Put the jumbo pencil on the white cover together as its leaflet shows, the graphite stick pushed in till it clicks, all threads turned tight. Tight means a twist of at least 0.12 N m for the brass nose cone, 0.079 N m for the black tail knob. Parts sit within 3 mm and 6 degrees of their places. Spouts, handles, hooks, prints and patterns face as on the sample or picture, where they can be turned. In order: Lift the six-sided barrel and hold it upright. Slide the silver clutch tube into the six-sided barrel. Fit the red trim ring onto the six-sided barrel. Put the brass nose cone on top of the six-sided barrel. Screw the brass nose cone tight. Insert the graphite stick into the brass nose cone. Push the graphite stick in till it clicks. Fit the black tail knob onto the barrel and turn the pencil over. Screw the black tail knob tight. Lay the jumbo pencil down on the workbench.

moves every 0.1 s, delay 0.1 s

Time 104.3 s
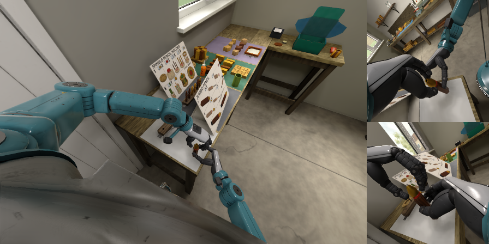C553 R514647315415519550550499586017t515529624i524561625m507561625e554614204 L514633314499600499400499505037t515479624i524427626m507428625e419573319 E525553

L500500503501447500500
L500500502501447500500
L500500501501447500500
L500500501501451501500
L499501500501460501500
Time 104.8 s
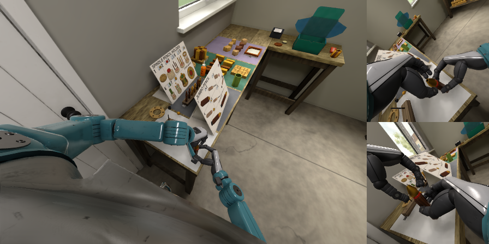C553 R514647315415519550550499586017t515529624i524561625m507561625e554614204 L513633316500600499437499422037t515479624i524427626m507428625e425592307 E525553

Rt503522493i498490497 L499501499501473501500e525514490
L499501499501487501500
hold
L500500500500500501500
hold
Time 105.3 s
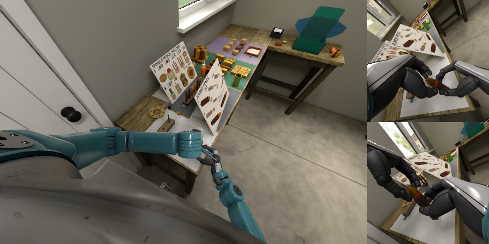C553 R514647315415519550550499586017t516529624i524561625m507561625e554614204 L513633316500600500474500403037t515479624i524427626m507428625e435599302 E525553

Lt500498500i500503500m500502500
L500501500500501500500t500495500i500505500m500505500
L501502500500502500500i500505500
L500501500500503500500t500496500i500506500m500505500
L500500501500503500500t500496500i500506500m500505500
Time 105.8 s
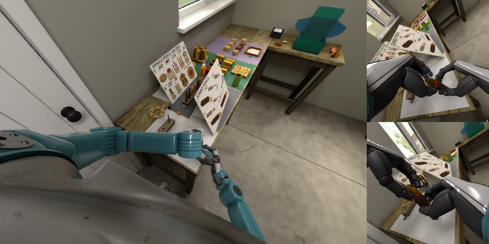C553 R514647315415519550550499586017t516529624i524561625m507561625e554614204 L513634316499600500472499404028t515475624i524432626m507432625e435599302 E525553

L500500500500504500500t500496500i500506500m500505500
L501500500500507500500t500496500i500506500m500505500
L501500500500517500500t500501500i500506500m500505500
L500500500499527500500i500506500m500505500
L500500500499535500500m500501500
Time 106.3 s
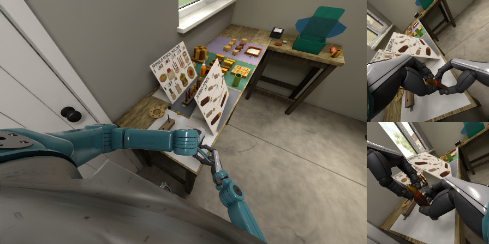C553 R514647315415519550550499586017t516529624i524561626m507561625e554614204 L513634316499600500454499411018t515473625i524441626m507439626e431597304 E525553

L500500499499540500500t500490498i499503499m500502499e472472518
L501500499499543500500t501481495i499505497m499505497
L500500499499543499500t502476492i498508496m499509495
L500500499499543499500t502479493i498509496
L500500500499543499500t501480494i498510497m500510496
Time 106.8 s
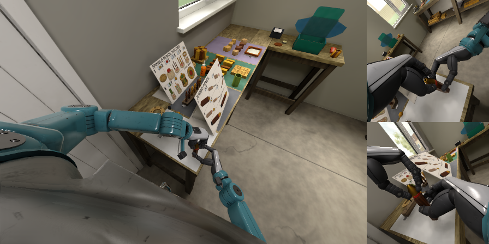C553 R514647315415519550550499586017t517529624i524561626m507561625e554614204 L513634315499600500407499465014t516470624i524442625m506440625e419583312 E525553

L500500500499543500500
L500500500499543500500
L500500500499543500500
L501500499499543500500
L501500499499543500500
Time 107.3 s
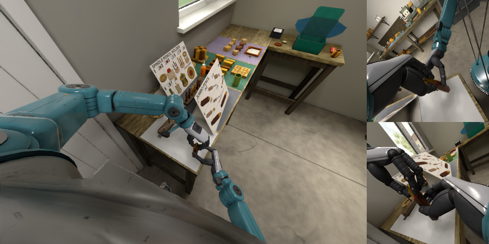C553 R514647315415519550551499586017t517529624i524562626m507561625e554614204 L513634315499600500408499540014t516470624i524443626m507440625e422572321 E525553

L500500499499544500500
L500500499499544500500
L500500499499543500500
L500500499499543500500
L499500499499544501500
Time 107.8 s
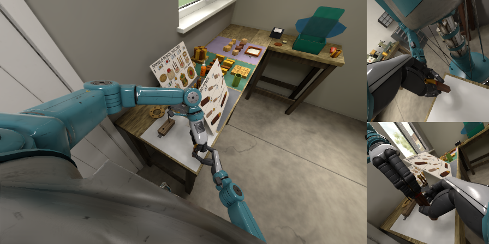C553 R514647315415519550551499586017t517529624i524561626m507561625e554614204 L513634315500600500462500593014t516470624i524443626m507440625e438571324 E525553

L499500499500544501500e542493501
L499500499500544501500
L499499500500543500500
L499500500500543500500
L500500500500539501500
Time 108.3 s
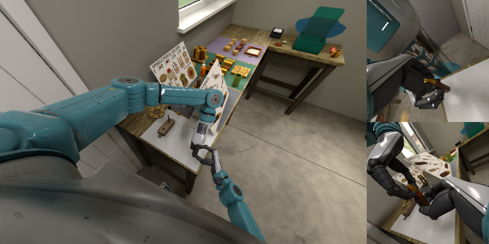C553 R514647315415519550550499586017t516529624i524561626m507561625e554614204 L512634315500600499538501593014t516470624i524443626m507440625e458569324 E525553

L500500500500533501500
L500499499500521501500e514494499
hold
hold
L500500500
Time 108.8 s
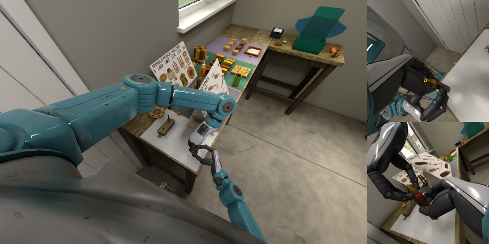C553 R514647315415519550550499586017t516529624i524561625m507561625e554614204 L512634315499600499571501571014t516470624i524443626m507440625e467566323 E525553

hold
Lt500489497i499505498m499506497
L500500500500498500500t500499500i500501500m500501500
L500500500500495500500t500501500i500499500m500499500
L500500500500490500500t500501500i500498500m500498500
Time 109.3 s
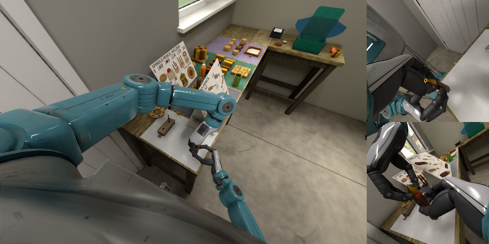C553 R514647315415519550550499586017t516529624i524561625m507561625e554614204 L512634315499600499569501572016t516472625i524442626m507440626e467566323 E525553

L500500499501482500500t500501500i500498500m500498500
L501500499501470500500t500502500i500497500m500497500
L501500499500459500500t500507500i500488500m500492500
L500500500500452500500t500510499i499487499m500490499e463506505
L500500501501449500500t500507500m500492500
